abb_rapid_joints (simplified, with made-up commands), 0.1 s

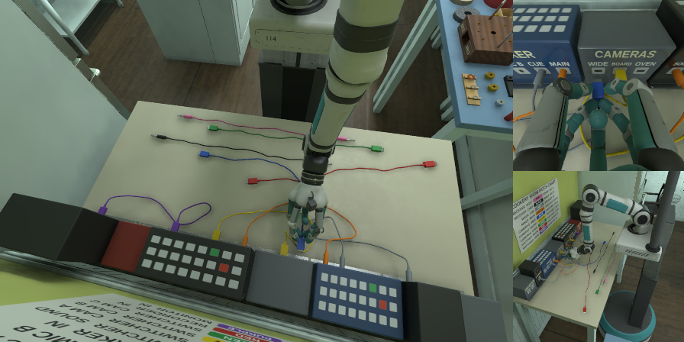R joints -20 62 123 18 -59 146, 584 118 63, 82 1 -58, -46 -59 -66, 22, tips 0 -28 146, 27 -9 147, 5 7 145, 12 -17 93, -8 -3 145. Torso joints 856. Base. Camera 707 60 735, -39 -15 -91, -22 97 -7
MoveAbsJ [-19.6,61.9,122.5,17.8,-59.1,146.0], v10, fine, tool0;
g_MoveTo 22.1;
Set_thumb [0.0,-28.1,146.4];
Set_index [27.3,-9.2,146.7];
Set_middle [5.0,6.6,145.1];
Set_ring [12.0,-16.9,92.9];
Set_little [-8.4,-2.7,144.8];
Set_torso [856.1];
Set_base [0.0,0.0,0.0];

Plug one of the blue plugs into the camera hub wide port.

MoveAbsJ [-19.6,62.7,121.6,18.1,-59.8,146.5], v40, fine, tool0;
g_MoveTo 18.1;
Set_thumb [0.0,-28.0,146.8];
Set_index [27.4,-9.1,145.9];
Set_middle [-2.2,0.9,139.9];
Set_ring [11.9,-16.8,92.9];
Set_little [-1.2,1.7,139.8];
Set_base [-0.1,0.0,0.0];
